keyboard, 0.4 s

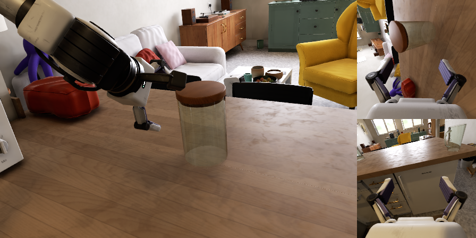R 208 362 -292, 59 7 80, 79 14 -59, 96. L -58 218 551, 35 65 68, -30 76 -57, 96. Camera 460, -5 43 90, 99 11 0

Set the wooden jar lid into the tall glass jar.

esc
